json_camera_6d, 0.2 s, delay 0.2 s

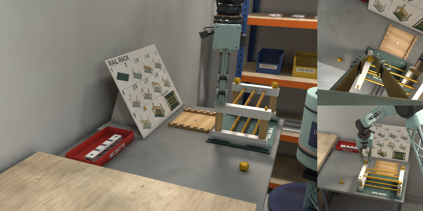R 211 -35 1197, -3 95 32, 16 -31 94, 36. Base. Camera 1316, 3 -95 -32
{"arm": {"position": [0.211, -0.035, 1.197], "rotation": [-0.987, -0.078, 0.141, 0.159, -0.315, 0.936], "gripper": 0.036}, "base": [0.000, 0.000, 0.000]}

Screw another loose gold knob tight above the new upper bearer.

{"arm": {"position": [0.211, -0.035, 1.197], "rotation": [-0.993, 0.011, -0.121, -0.118, -0.324, 0.939], "gripper": 0.013}, "base": [0.000, 0.000, 0.000]}
